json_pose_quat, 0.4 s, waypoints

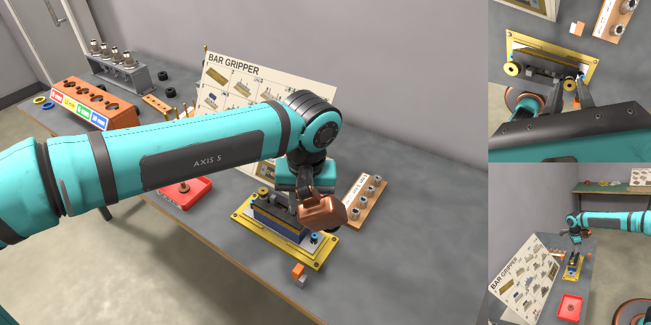R 520 -370 123, 0 0 -100, 22 -98 0, 28. Camera 90 -457 666, 66 32 -68, 37 -93 -9
{"arm": {"position": [0.520, -0.370, 0.123], "rotation": [0.002, -0.994, -0.111, 0.002], "gripper": 0.028}}

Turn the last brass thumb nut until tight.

{"arm": {"position": [0.520, -0.370, 0.124], "rotation": [-0.001, -0.825, -0.565, 0.002]}}
